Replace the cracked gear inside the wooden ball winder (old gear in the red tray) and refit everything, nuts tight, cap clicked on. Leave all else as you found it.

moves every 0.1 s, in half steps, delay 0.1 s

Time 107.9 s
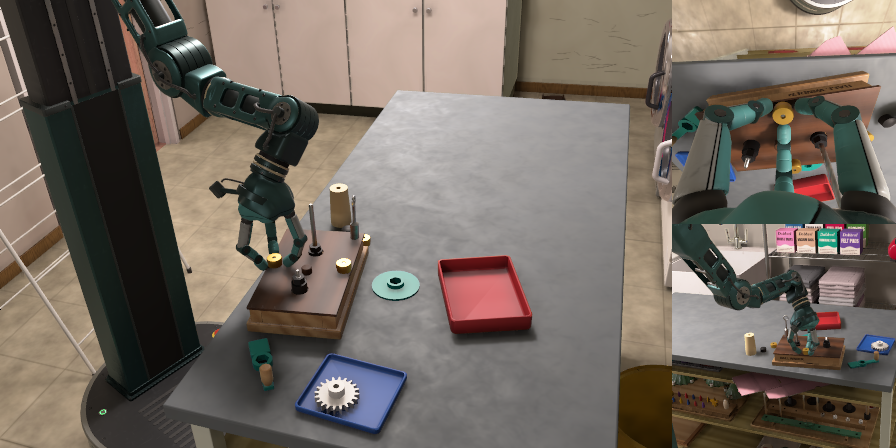C532 R461671503501600500585499553032t500476652i521512652m479512652e424602555

R499500499501614501500m499500500
R500498497501614501500
R500498497501614501500
R499500499500614500500
R497500500500614500500
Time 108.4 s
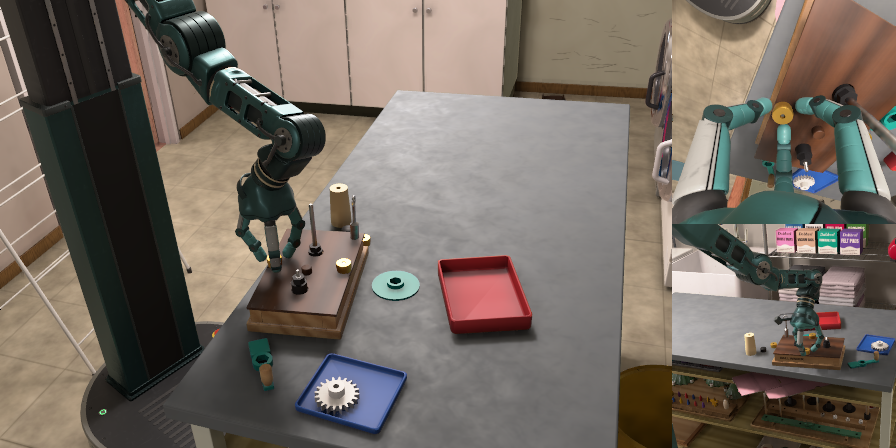C532 R461671503500600500589500454033t500475652i522512652m479512652e434587539

R496500501500614500500
R500498500501614499500
R500500500501614499500
R500500500500612500500
R499502501500614500500
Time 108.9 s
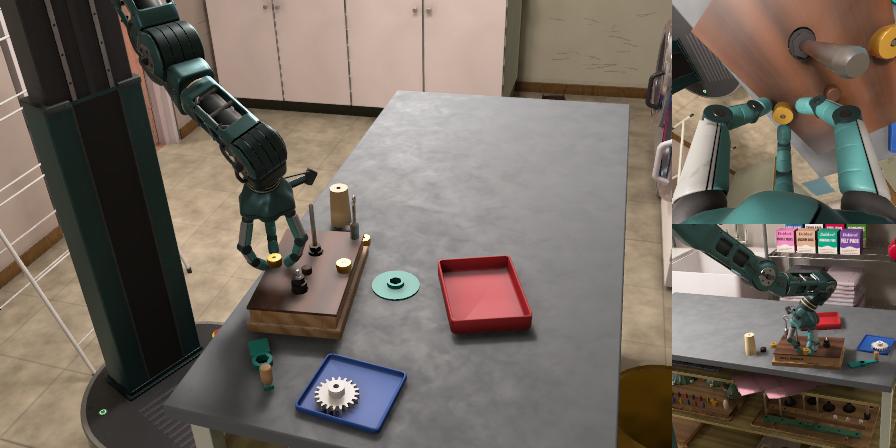C532 R461671503500600500505500400033t500475652i522512652m478512652e426589534

R499502501501614499500
R499500501501614499500
R499500501500614500500
R499500501500614500500
R499500501500614500500
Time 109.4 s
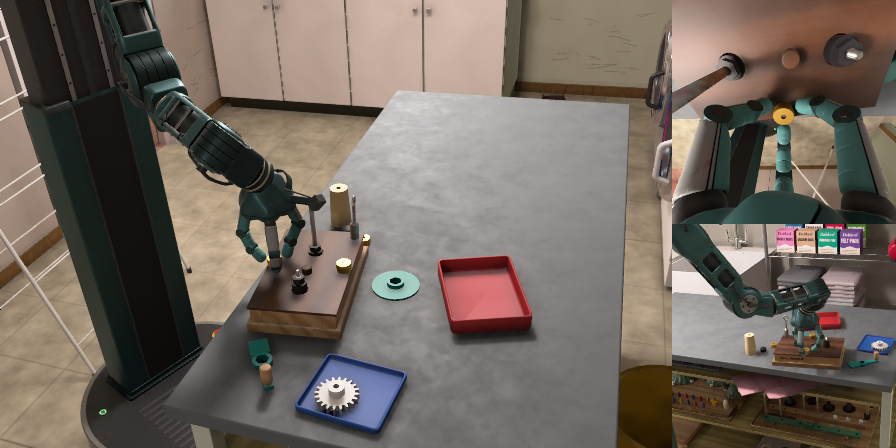C532 R461671503500600500416500446033t500475652i522513652m478512652e412603547

R499500501500614500500
R500502503500612500500
R500500503500608500500
R501500501497602500500
R503500500497574500500
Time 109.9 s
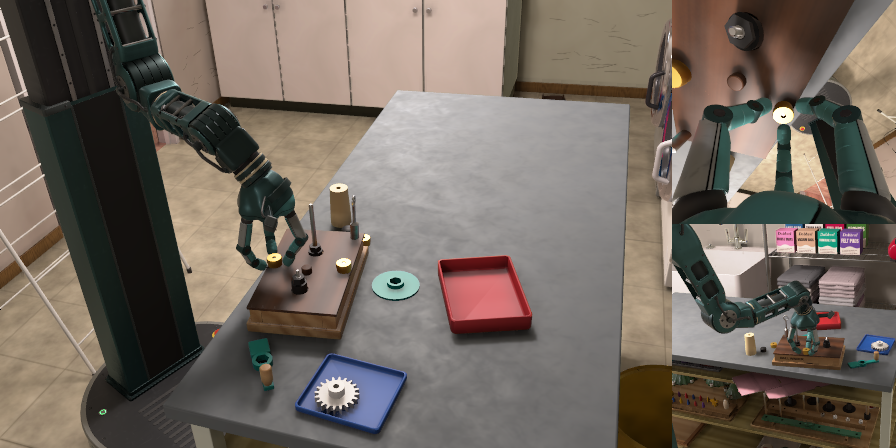C532 R460671503500600501409499542033t500475652i522513652m478512652e405611561

R503500500499534499500
hold
hold
hold
hold
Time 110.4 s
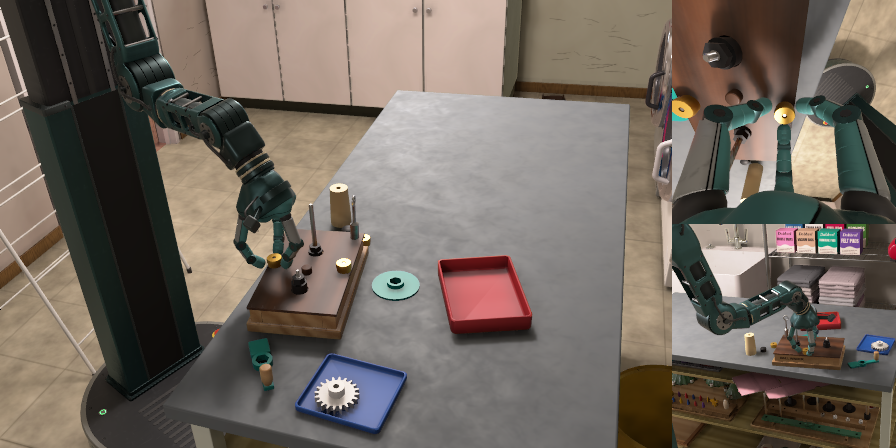C532 R461671503500600500422500563033t500475652i522513652m478512652e404612565

hold
R499502501
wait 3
Rt500504500i497498500m504498500
R500500500500498500500
R501500501500484500500t500504500i497498500
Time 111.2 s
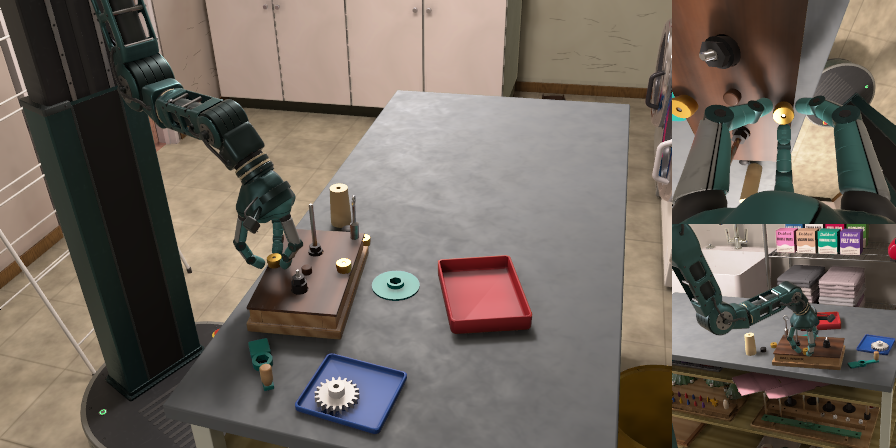C532 R461671503500600500422500562030t500477652i520512652m480512652e404612565

R500500500500466500500t500504500i496498500m504498500
R500500500501436501500t500504500
R500500500501408501500t500501500i499500500m501500500
R500502500500392500500t500504498i495497498m504498498
R500502500500388497500t500508496i490494494m509495495
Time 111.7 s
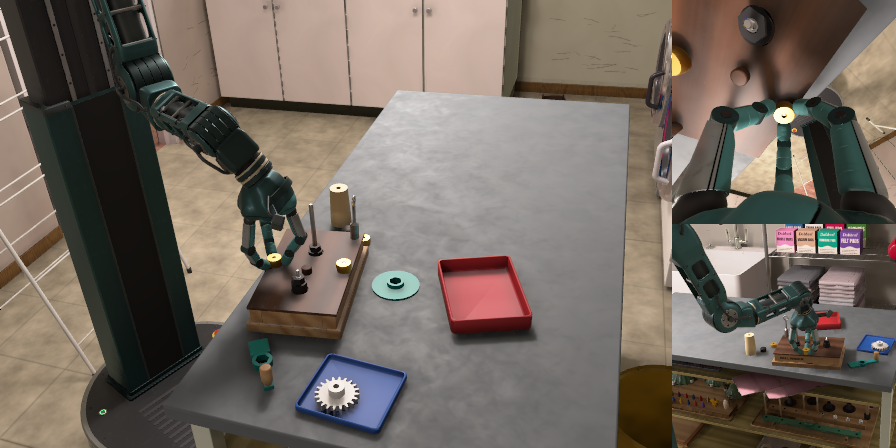C532 R461671503499600500401499513024t500480653i518511653m483510652e405610560

R500500500501386499500t500511495i486492493m512493494
R500500500500384500500
R501498499500386500500t500509496
R501498499500386500500
R501498499500386500500
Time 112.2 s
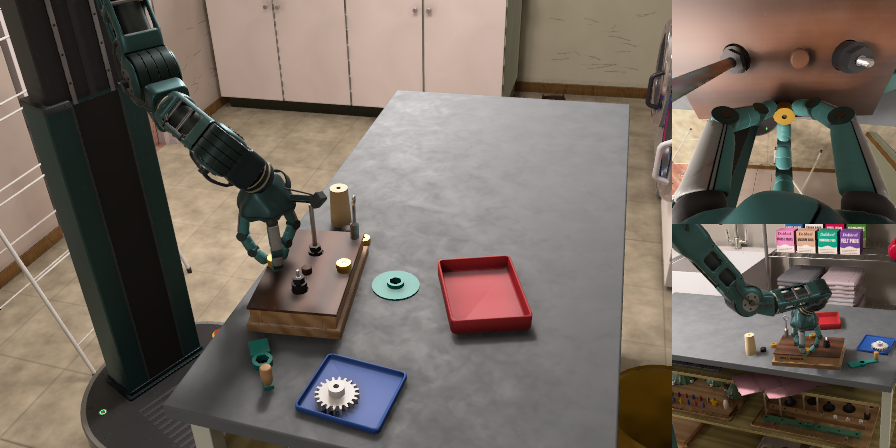C532 R460672503500600500438500421021t500481652i517510652m485509652e413602546

R501498501500386500500m511494494
R501498501501386501500
R501500501501386501500
R501498501500384500500
R501498501499384501500
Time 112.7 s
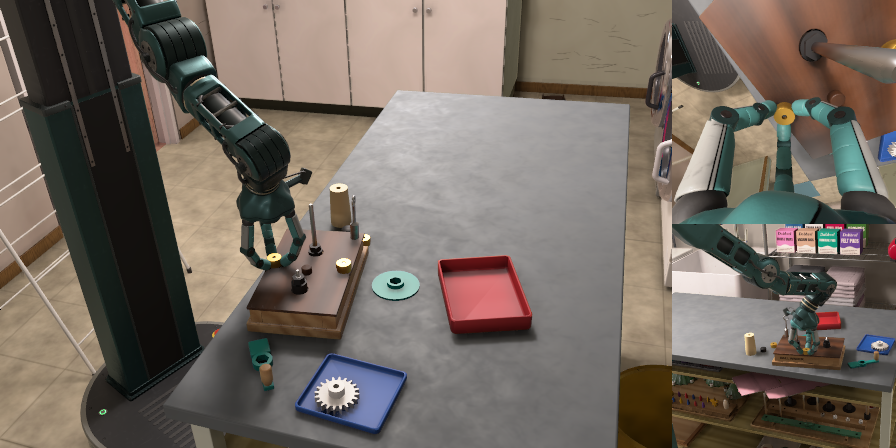C532 R460672503501600501536500407021t500482652i517510652m484509651e427588534

R501500501499384501500
R501500501497384500500
R500500503497386500500
R500500503497386500500
R500500503497384500500
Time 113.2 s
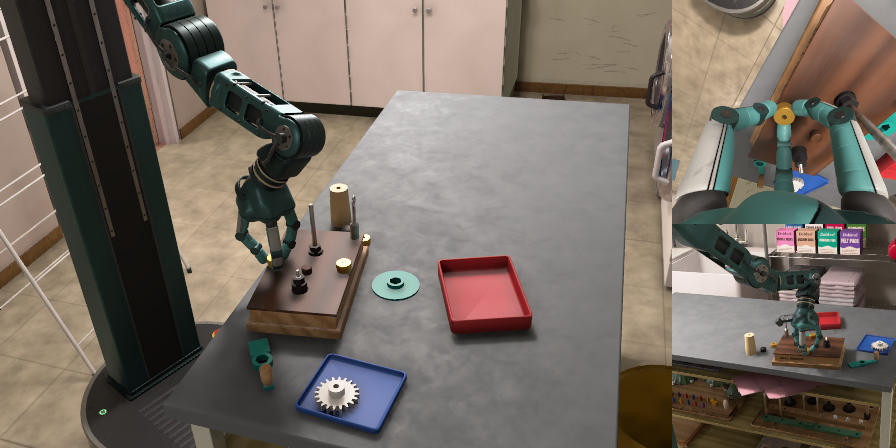C532 R461671503501600501599500484021t500482652i517510652m484509652e433589541

R500500503497384500500
R500500503497384500500
R500500503497384500500
R500500503499384499500
R500500503499384499500
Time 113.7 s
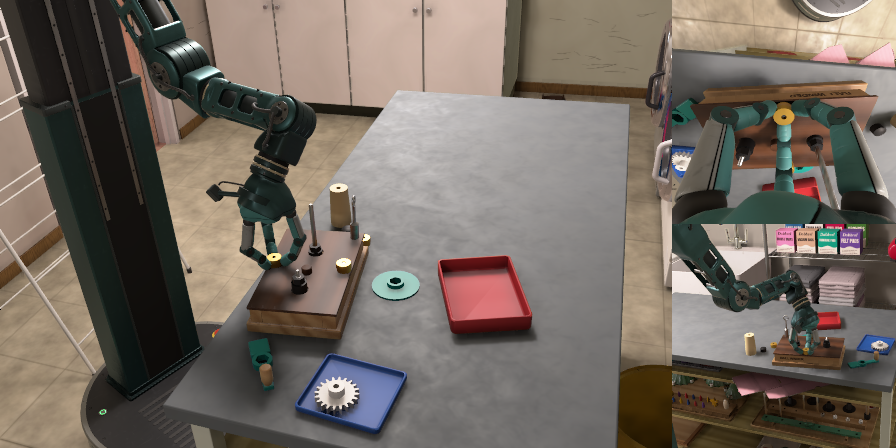C532 R461671503500600501564499577021t500481652i517510652m484509651e423603556

R497500503497384497500
R497500503497384497500
R499500501497390497500
R499500501497396497500
R499498501497424497500
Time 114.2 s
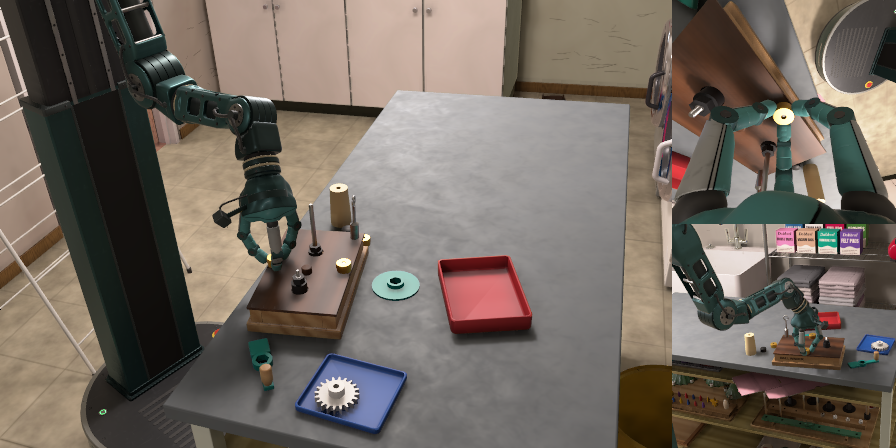C532 R461672503499600501468499595021t500481652i517510652m484509651e409611564

R500498500497464497500
R500500500
R500500500500500497500
Rt500506498i492495496m507496497
Rm506497497
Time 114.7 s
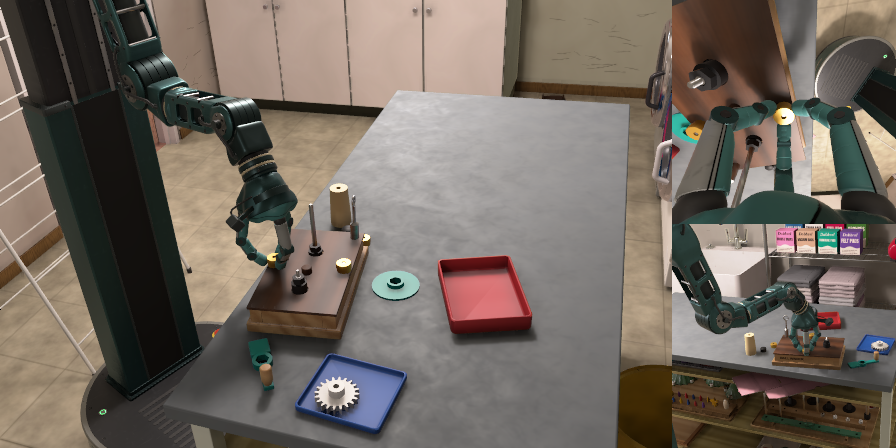C532 R461671503500600500445500584021t500481652i517510652m484509651e405612566

Rt500503499i496498498m503498499
Rt500500499i499500500m501500500
R500500500500512500500t500499500i501500500m499500500
R500498500500526500500t500498500i501501500m499501500
R499498501501552501500t500498500i502501500m498501500
R499500501501582501500t500498500
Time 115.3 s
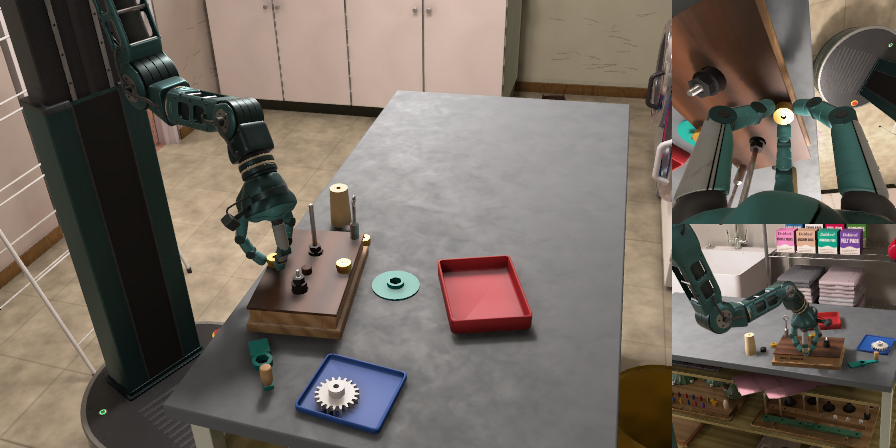C532 R461671503500600500457500590025t500478652i518511652m483510652e406611566

R500500500500602500500
R504500499499608501500
R504498499499610501500
R501498499500608500500
R501500499500608500500t500499500i501501500m499501500
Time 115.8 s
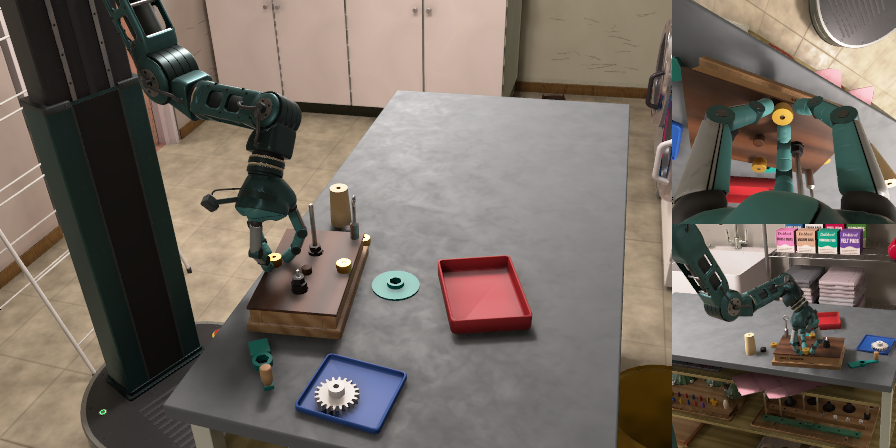C532 R461671503500600500547500588028t500477652i520511652m481511652e416607561

R501500499500608500500m498501500
R501498499500608500500
R500498500501608501500t500499500m498501500
R500500500501608501500i501501500
R499500499501608501500
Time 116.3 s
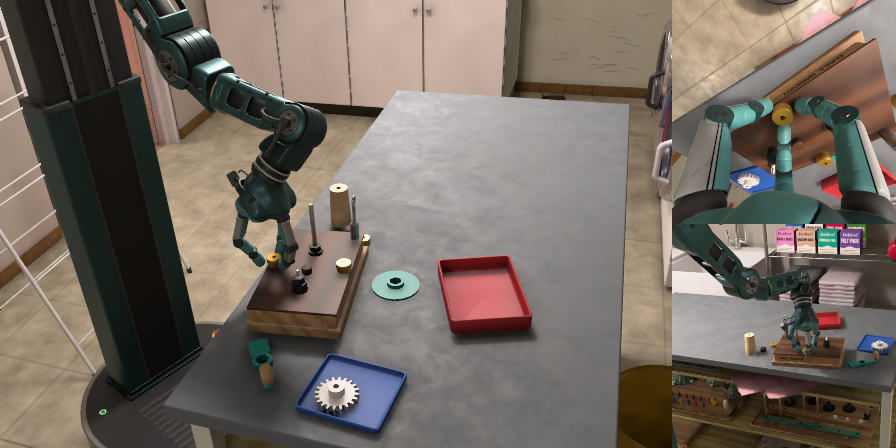C532 R461671503500600500600500510032t500476652i521512652m479512652e429596548

R499500499500608500500
R499498499500608500500
R499498499500608500500
R499498499500608500500
R499500501501608499500
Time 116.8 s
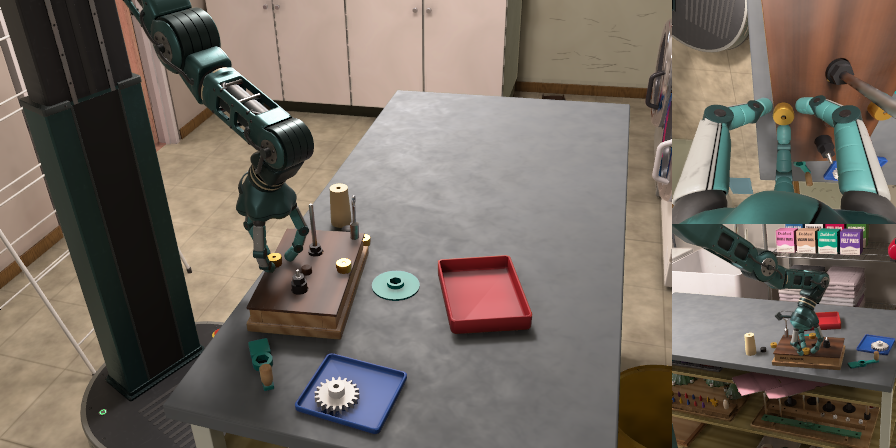C532 R461671503500600499563500422033t500475652i522513652m479512652e433585535

R499502501501608499500
R500502500500608500500
R499500499500608500500
R499500501501608499500
R499500501501608499500
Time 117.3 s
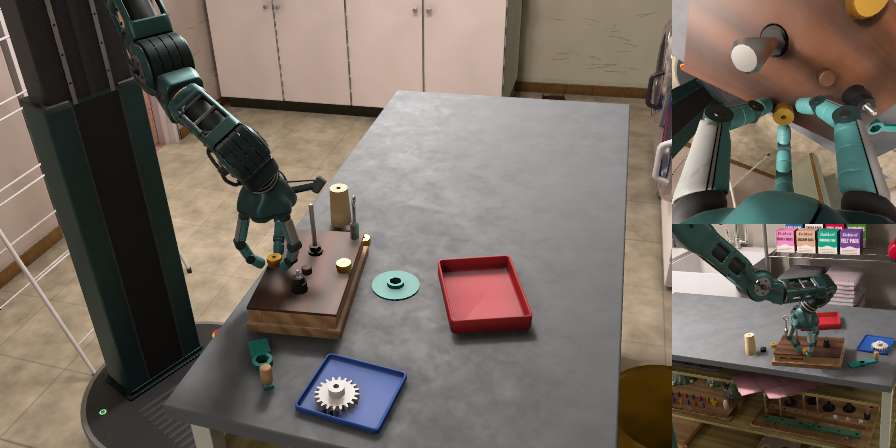C532 R461671503500600500470500405033t500475652i522513652m479512652e421595538

R499500501500608500500
R499500501500608500500
R499500501500580500500
R500500503501538499500
hold
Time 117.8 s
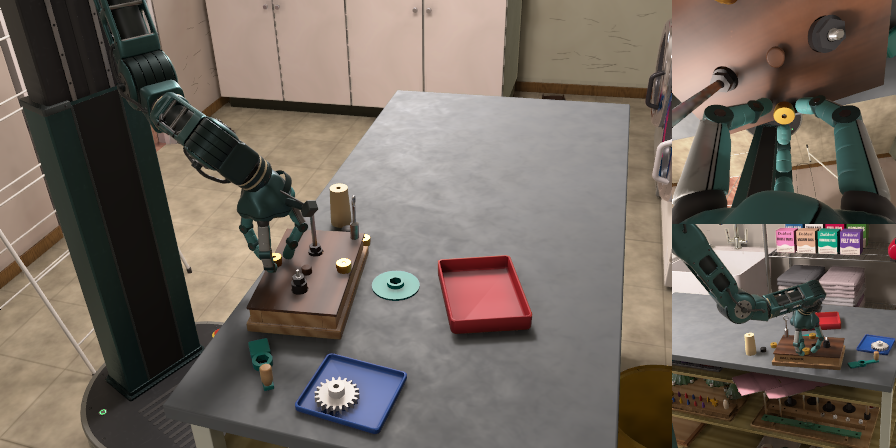C532 R461671503500600500408500460033t500475652i522513652m479512652e409606551

hold
hold
hold
R500500500499498501500t500503500i497499500m502499500
R500500500499496501500t500504500i496498500m503498500
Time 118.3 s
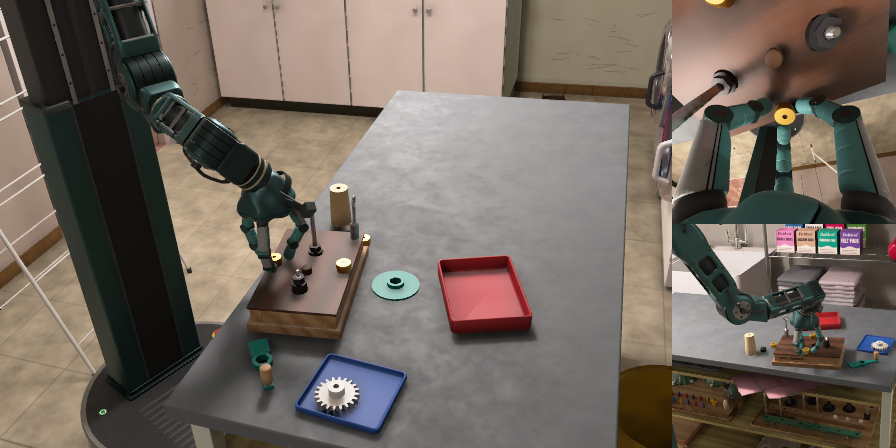C532 R461671503500600501408501461033t500475652i522513652m479512652e409606551

R500500500500484500500t500504500i496498500
R499500499500466500500t500504500i496498500m503498500
R500500497500436500500t500504500i500500501m503498500
R501502499500408500500t500499500i501500500m503498500
R500500500500394500500t500503499i495497498m503498499
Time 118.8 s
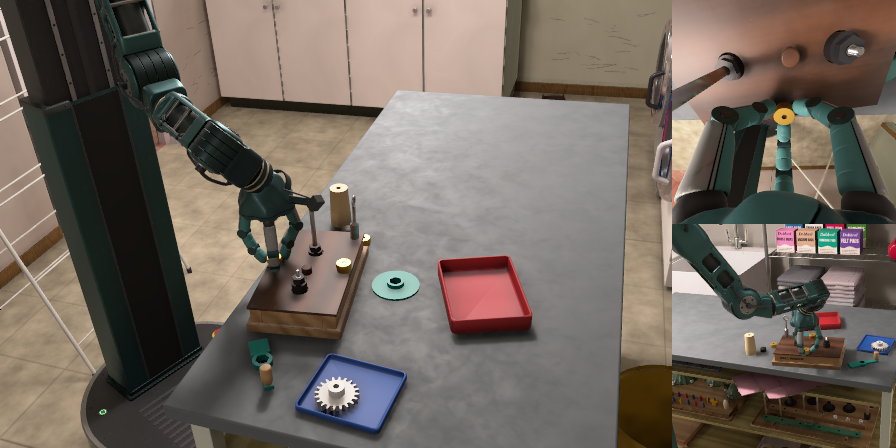C532 R461671503500600500427500432024t500480653i519511653m483510652e412604547

R500500500500392500500t500507497i490494495m508496496
R501500499500392500500t500511495i485492492m512493493
R503498500501392501500i487492493
R503498500500392500500
R501498501500392500500
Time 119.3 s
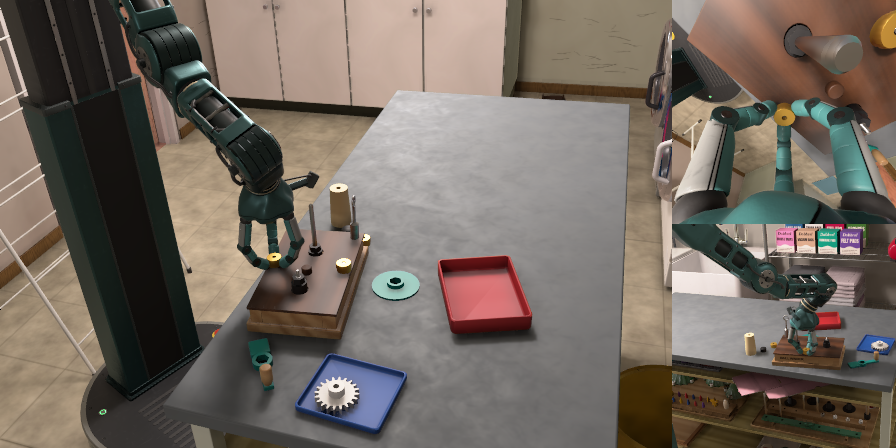C532 R461672503500600500517500401021t500482652i517510652m484509651e425590535

R501496501500392500500
R501498501500390500500
R501498501500390500500
R501498501500392500500
R501498501499392499500
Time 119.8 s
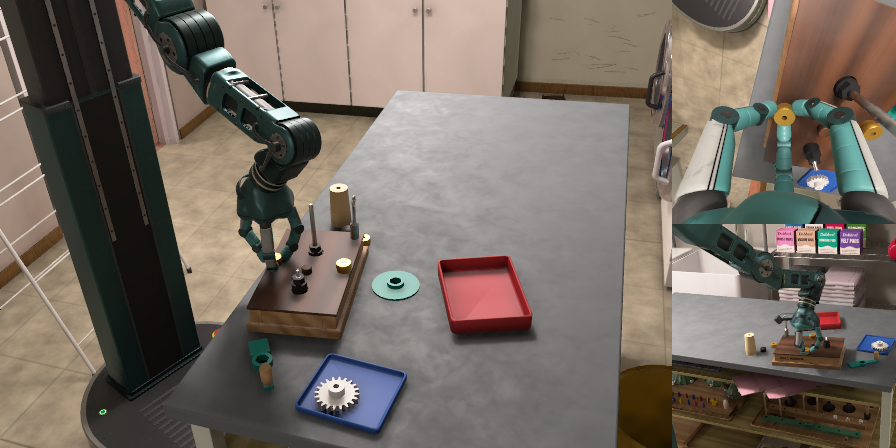C532 R461672503500600501592500460021t500482652i517510652m484509651e434586537

R501498501499392499500
R501498501499392499500
R501498501499390499500
R500498503499390499500
R500498503497390497500
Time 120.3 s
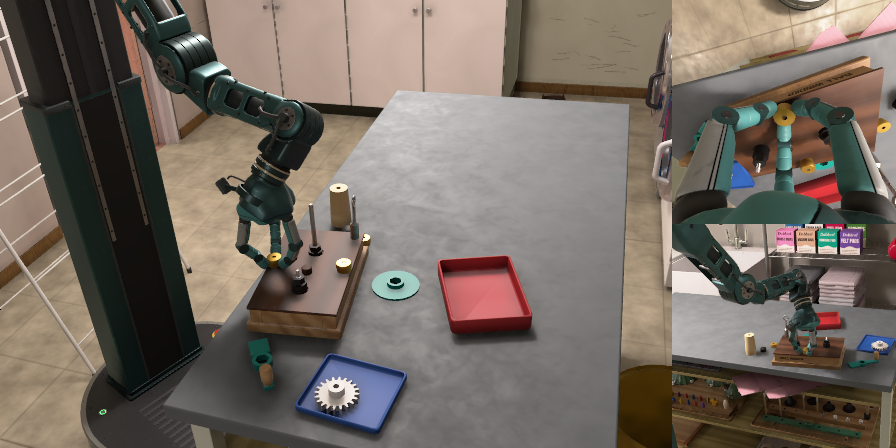C532 R461672503500600501584500554021t500482652i517510652m484509651e427599551

R500498503497392497500
R500498503497392497500
R500500503500390497500
R499500501500390497500i488494494
R499500501500396497500
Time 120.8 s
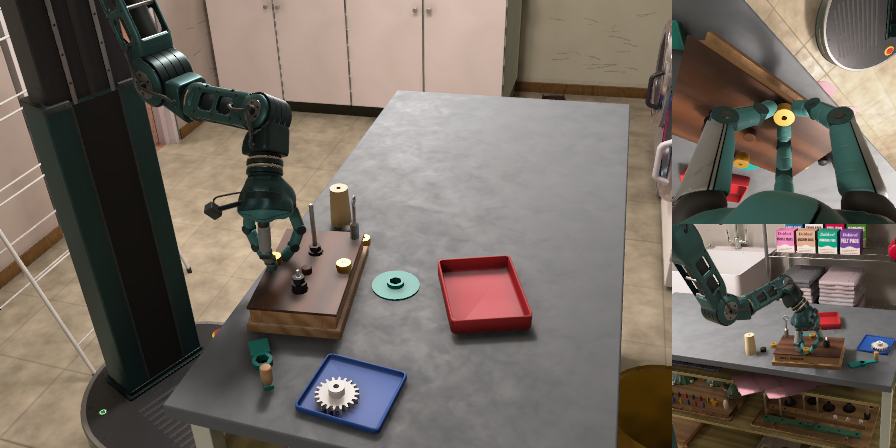C532 R461671503499600501501499600021t500482652i516509652m484509651e413609563

R499500501500402497500
R499496501499432496500
R499492501i488494494m511493494
R499492501i488494494m511493494
Rt500508497i489495495m510494495
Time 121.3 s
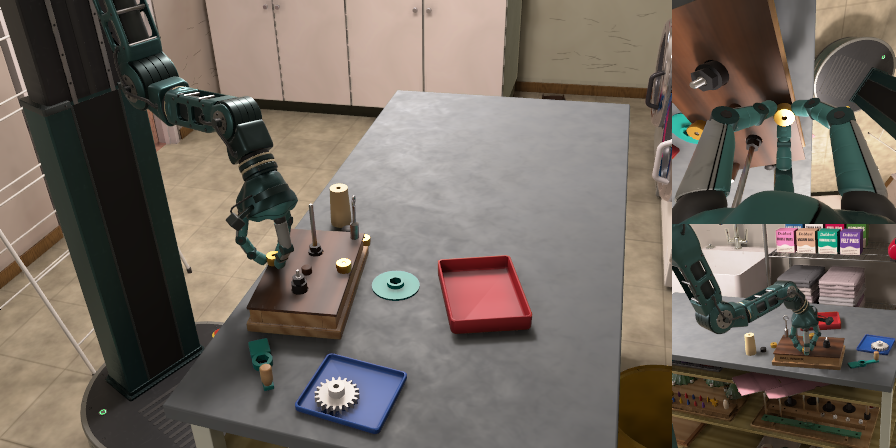C532 R461671503499600500445500584021t500482652i516510652m484509651e406611565

R501498501501500499500i490496495m509494495
Rt500509496i488495494m511493494
R500498500i488495495
R500486500i487495494
R500472500i487495494
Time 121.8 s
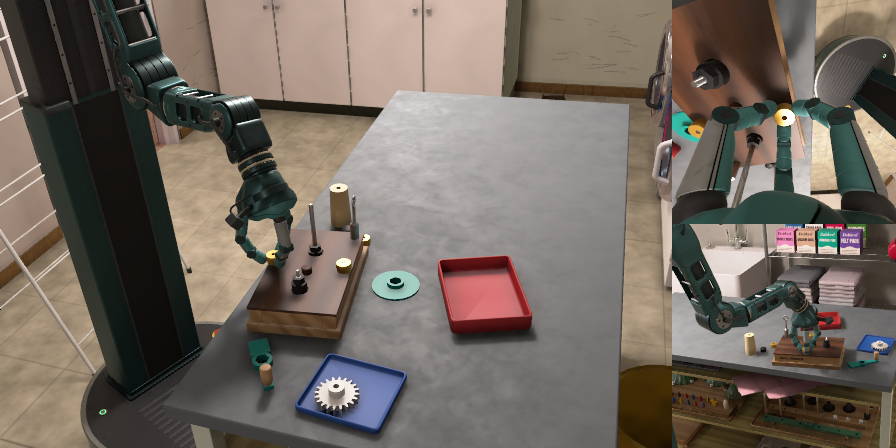C532 R461670503500600500445500584021t500482652i517510652m484509651e405611565

R503446506500502500500i487495494m510493494
R507424515500506500500i487495494m510493494
R521422539500508500500i487495494m511493494
R535436567500510500500i487495494m511493495
R546464588501510501500i487495494m511493495
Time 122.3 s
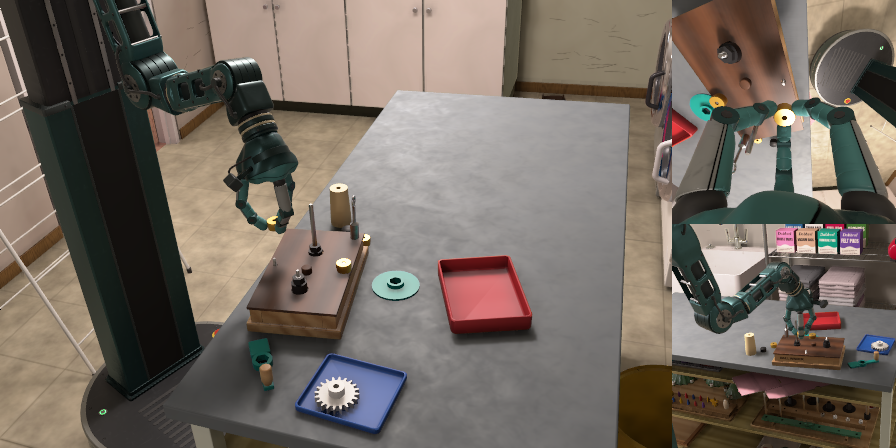C532 R464654509500600500449500586021t500482652i517510652m484509651e406611566

R551490597501510501500i487495494m511493495
R553508598500510500500i487495494m511493494
R553516601500510500500i487495494m511493494
R552518599501510501500i487495494m511493494
R552518599503510500500i487495494m511493494
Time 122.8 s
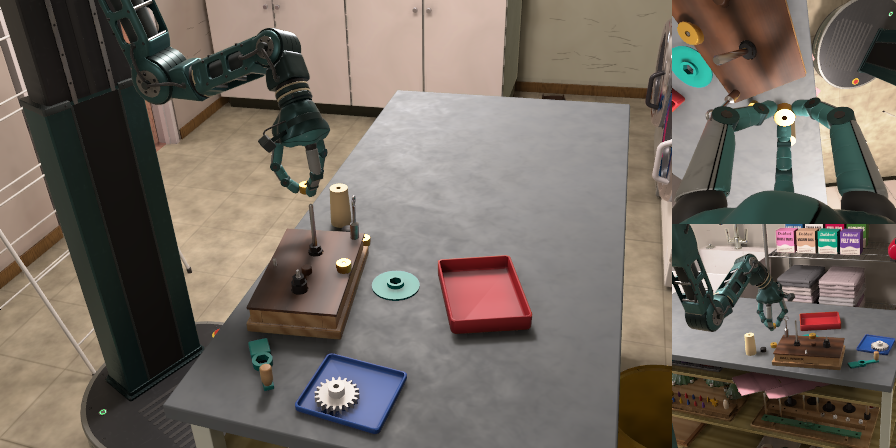C532 R477654535500600500457500590021t500482652i517510652m484509651e409612574

R554518599501510499500i486495494m511493494
R553518601500510500500i487495494m511493494
R552516599500510500500i487495494m511493494
R552518599501510499500i487495494m511493494
R551526597503510500500i487495494m511493494
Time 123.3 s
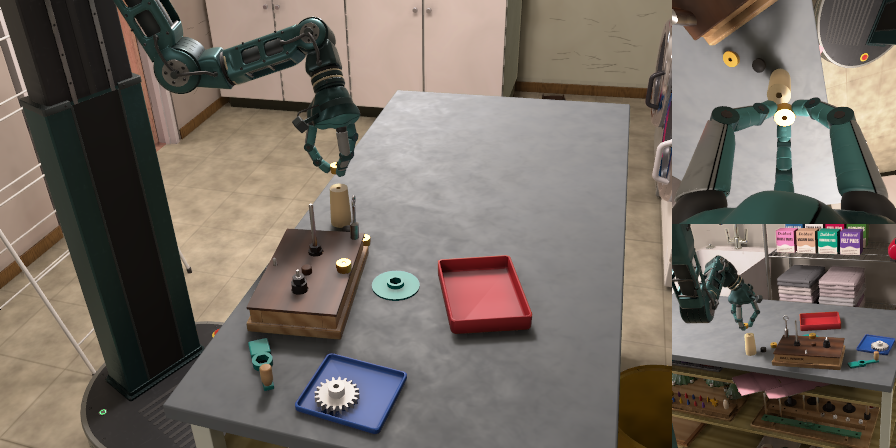C532 R491658561500600499466501594021t500482652i517510652m484509651e418610581

R550538592503510500500i487495494m511493494
R543556577500510500500i487495494m511493494
R531574560500510500500i487495494m511493494
R519578538501508499500i487495494m511493494
R509574520501508499500t499509496i487495494m511493494
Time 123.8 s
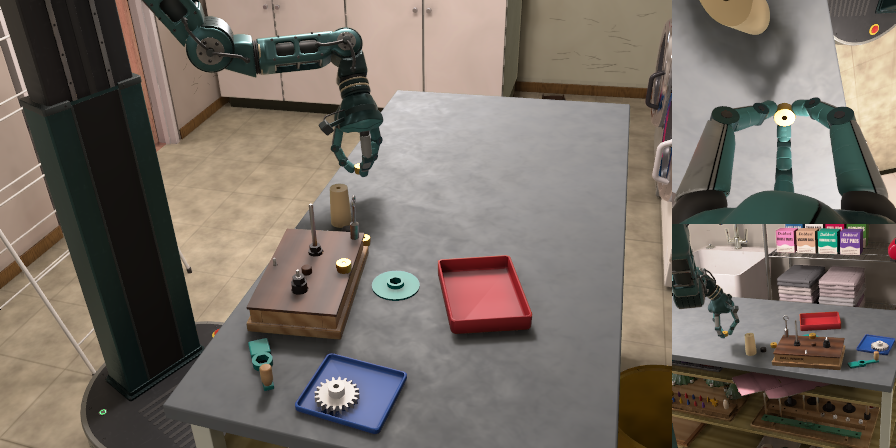C532 R501673582499600500475500597021t500482652i517510652m484509651e432603589

R502560507t499509496i487495494m511493494
R499544501t499509496i487495494m511493494
R499526499t499509496i487495494m511493494
Rt499509496i487496494m511492494
Rt499509496i487496494m511492494
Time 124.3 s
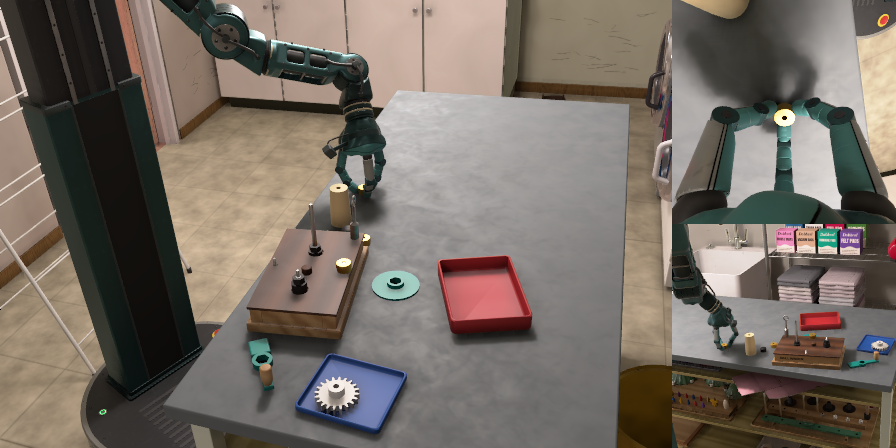C532 R502685583500600500477500597021t500482652i517510652m484509651e439598591

Rt499509496i487496494m511492494
Rt499509496i487496494m511492494
Rt499509496i487496494m511492494
Rt499509496i487496494m511492494
R500500497t499509496i487496494m511492494
Rt499509496i487496494m511492494
Rt499509496i487496494m511492494
Rt499509496i487496494m511492494
Rt499509496i487496494m511492494
Rt500505498i492498497m507495497
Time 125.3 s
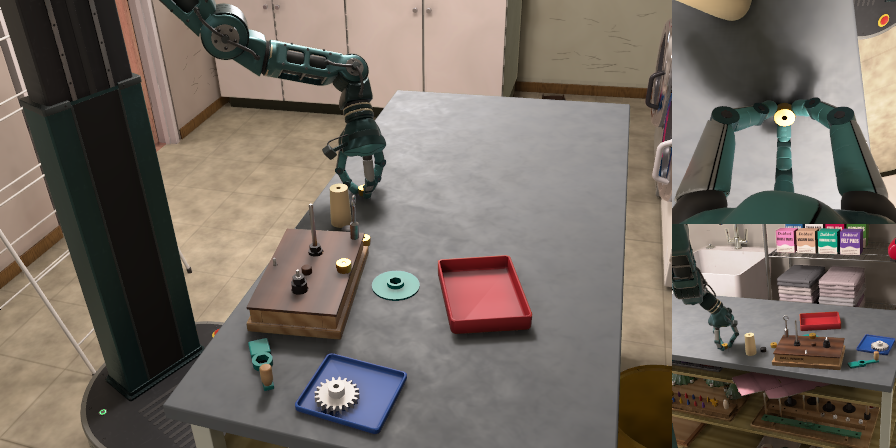C532 R502685583500600500477500597021t500482652i517510652m484509651e439598591

Rt500501500i499500500m501499500
Rt500499500i501500500m499500500
Rt500498500i501501500m499501500
Ri502501499m499501499
Rt500498500i502501500m498501500
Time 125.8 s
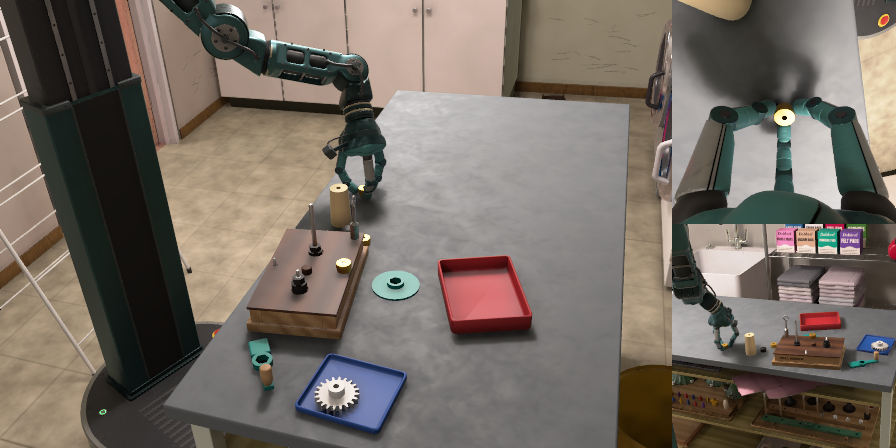C532 R502684583500600500477500597025t500480652i518511652m482510652e439598591

Rt500491500i507504500m493504500
Rt500488500i507504500m492504500
Rt500487500i506504500m494504500
Rt500493501
Rt500500501i502501501m498501501
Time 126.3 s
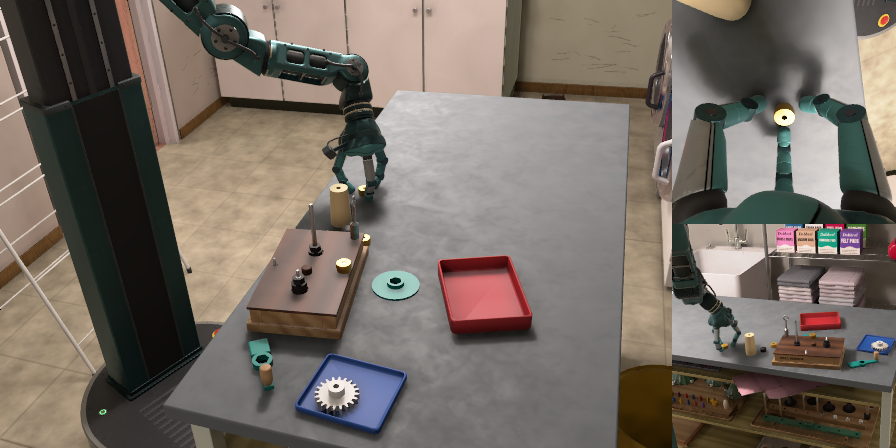C532 R502685583500600500477500597045t500467652i526515652m475515652e439598591

R500498500t500502500i498499500m502499500
R500498500t500506498i492495497m508495497
Rt500502500i501500500m499500500
R500498500
hold
Rt500499500
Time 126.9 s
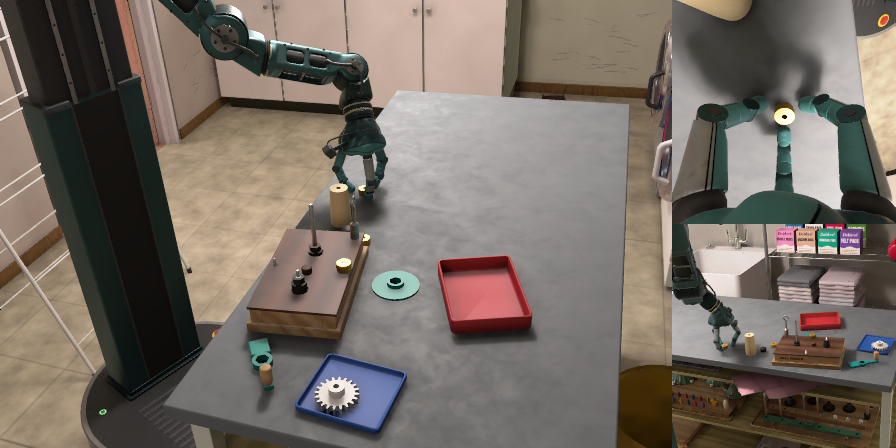C532 R502684583500600500477500597043t500470652i526515652m475515652e439598591

hold
R497500503 B501500500
R494500506 B504500500
R492500509 B506500500
R490500510 B508500500
R489502512 B509500500
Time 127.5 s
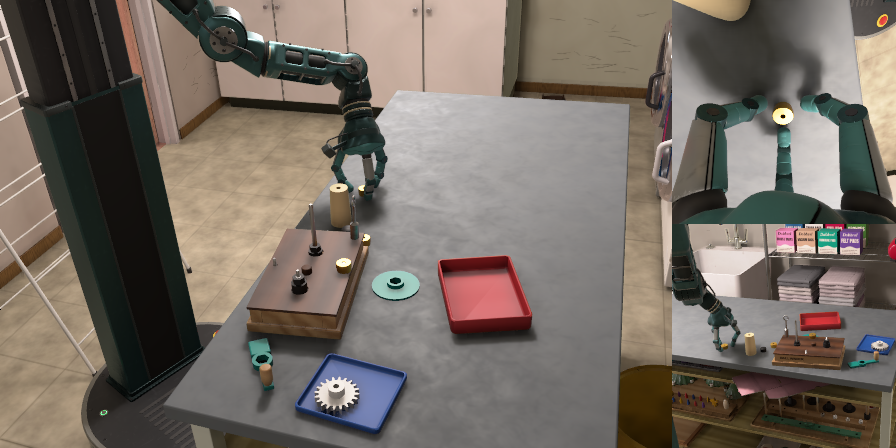C532 R502684583500600500477500597045t500469652i527515652m473515652e438599590

R483500514 B511500500
R481500517 B513500500
R479500519 B515500500
R481500520 B515500500
R479500522 B515500499
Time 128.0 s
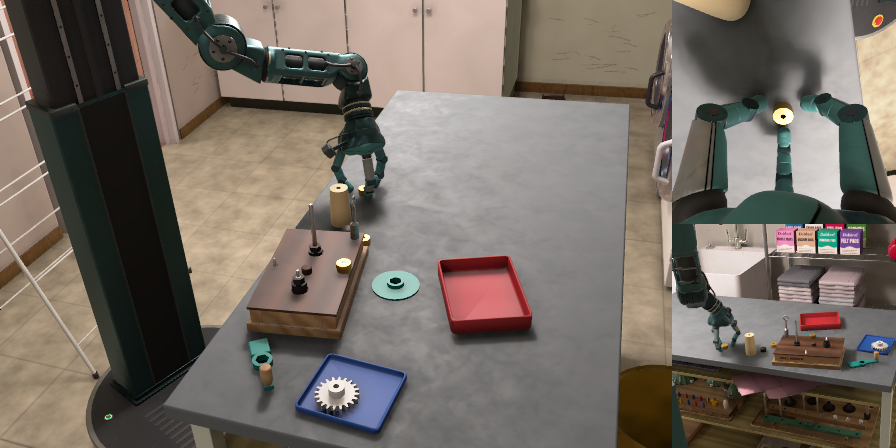C532 R502684583500600500477500597045t500469652i527515652m473515652e438603587

R476500522 B516500499
R475500523 B517500500
R476500522 B517500500
R478500520 B516500500
R478500520 B515500500
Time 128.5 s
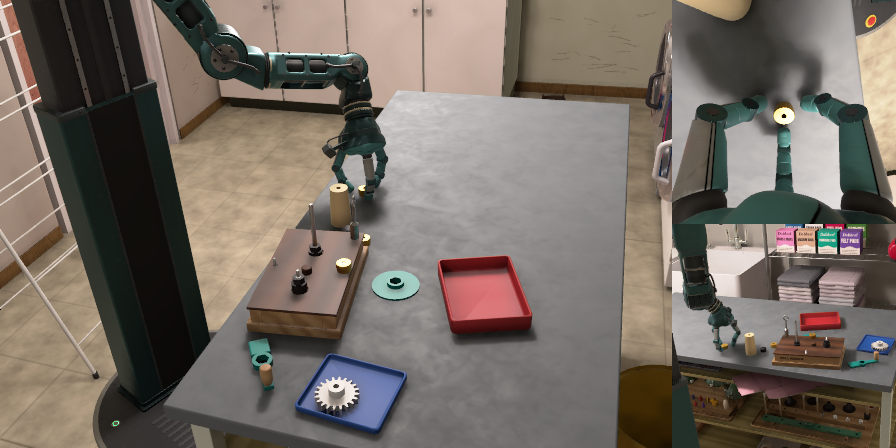C532 R502684583500600500477500597045t500469652i527515652m473515652e438606583

R481500520 B514500500
R481500517 B513500500
R483500514 B511500500
R486500514 B510500500
R488500513 B508500500
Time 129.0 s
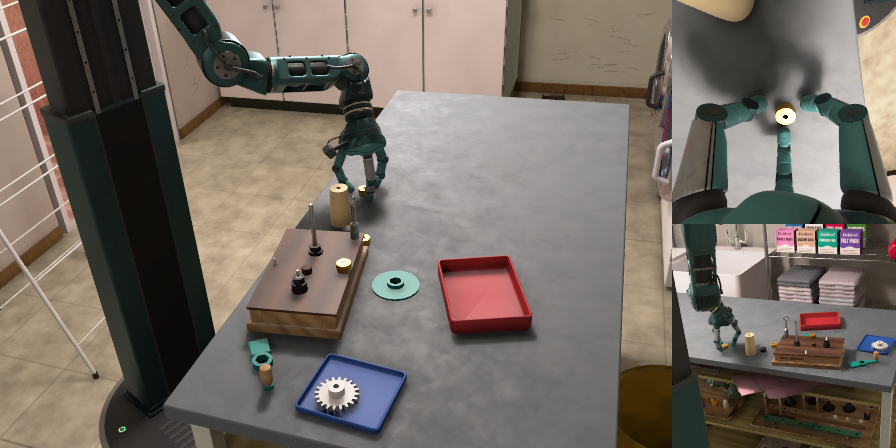C532 R502684583500600500477500597045t500469652i527515652m473515652e438608579

R492500509 B506500500
R494500506 B504500500
hold
hold
hold
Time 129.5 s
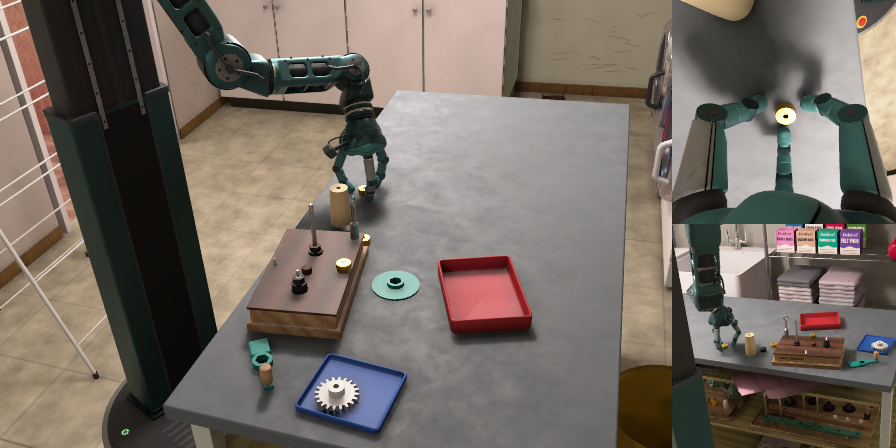C532 R502684583500600500477500597045t500469652i527515652m473515652e439608577

R500480500t500504500i497498500m503498500
R506462497500502500500i496498500m504498500
R532456481500516500500t500504500
R557460461500530500500
R557464435500536500500t500505499i493496498m506496498
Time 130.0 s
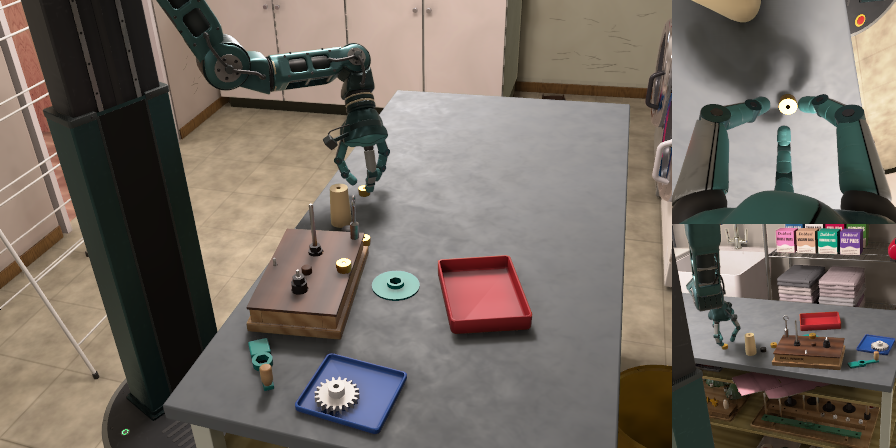C532 R505678581500600500482500598038t500473652i524514652m477514652e440608577

R538472412500538500500t500501500i499499500m501499500
R514478399500540500500t500504499i494497498m506497498
R495480393499540501500t500499501i502501501m498501501
R487482393499540501500
R485486394499540499500
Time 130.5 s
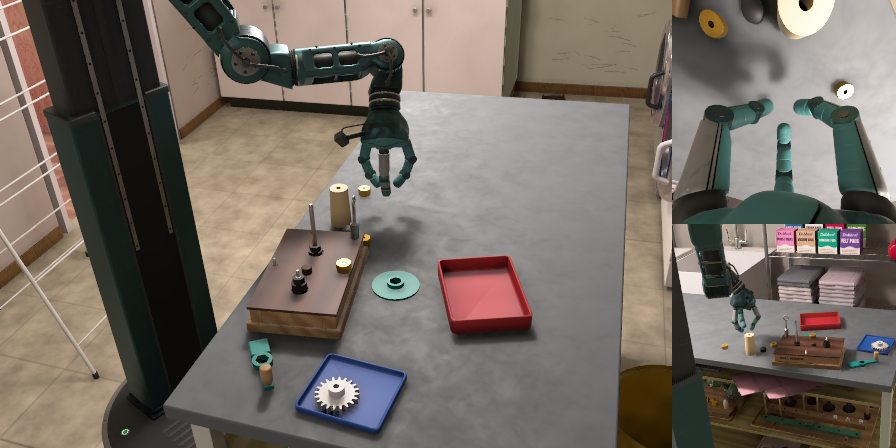C532 R513671559500600501517499599028t500477652i519511651m481511651e451603569

R485488394499540499500
R485488394499540501500
R487486393499540501500
R485486394500538500500
R482486394500538500500
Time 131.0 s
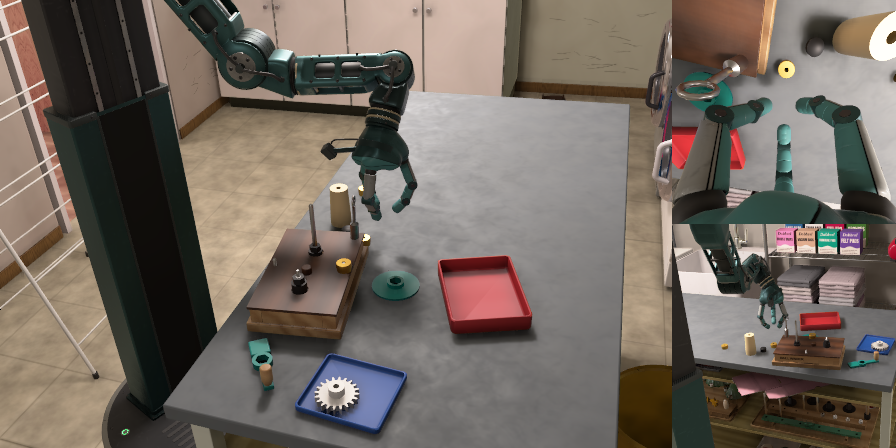C532 R509667530500600500551500586033t500475653i522512652m478513652e454601557

R482486394499540501500
R474488397499540501500
R464492405500538500500
R449498426499534499500
R440500450497530500500
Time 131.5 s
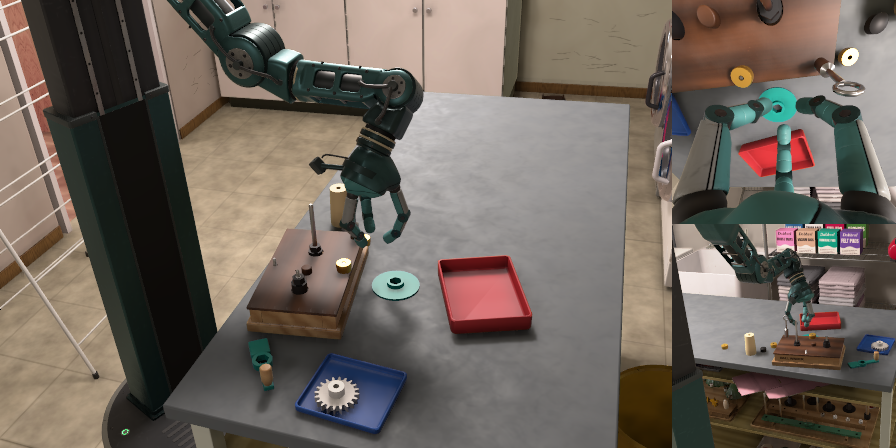C532 R503664503500600501578499562033t500475653i522513652m478513652e458595541

R442504477499524501500
R455504492500518500500
R475504501500510500500
hold
hold
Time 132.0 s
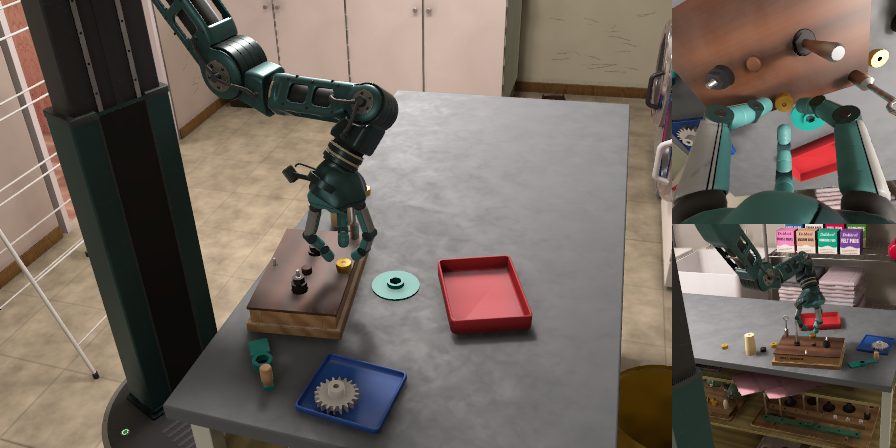C532 R490665496501600500589499545033t500475653i522513652m478513652e450599539

hold
hold
R500510500
R500522500
R501526501
